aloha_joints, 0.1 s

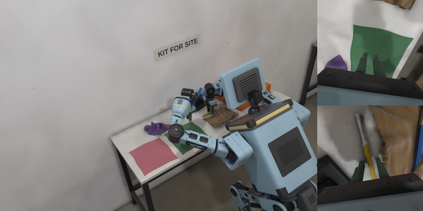R joints 138 5 -87 70 -82 97 -22, 579 12 19, -1 0 -100, -100 4 1, 33. L joints 148 48 -84 101 -73 108 -36, 512 257 113, 0 1 -100, -100 3 0, 18. Torso joints 217. Base. Camera -668 1016 1213, 75 -34 -56, -49 -86 -13
[2.590, 0.839, -1.470, 1.758, -1.269, 1.885, -0.626, 0.16, 2.403, 0.088, -1.526, 1.217, -1.426, 1.691, -0.393, 0.30, 0.217, 0.000, 0.000, 0.000]

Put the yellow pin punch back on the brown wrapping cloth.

[2.590, 0.839, -1.470, 1.759, -1.269, 1.885, -0.626, 0.16, 2.394, 0.092, -1.531, 1.224, -1.433, 1.682, -0.381, 0.30, 0.217, 0.000, 0.000, 0.000]
